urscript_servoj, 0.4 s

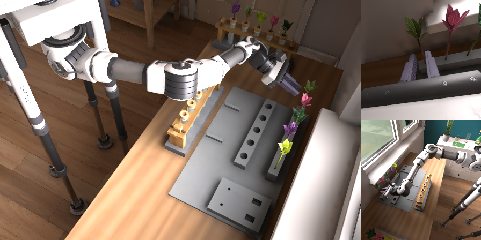R joints -26 99 -110 85 36 -75 104, 660 606 935, 80 37 -46, 42 -91 0, 20. Torso joints 624. Base. Camera 1083 -234 1880, -47 37 -80, 60 80 1
servoj([-0.4510, 1.7315, -1.9263, 1.4790, 0.6304, -1.3018, 1.8127])
rq_move(209)
set_torso([0.624])
set_base([0.000, 0.000, 0.0000])

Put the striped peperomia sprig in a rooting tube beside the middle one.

servoj([-0.4956, 1.6966, -2.0314, 1.4123, 0.3880, -1.3103, 1.9555])
set_torso([0.623])
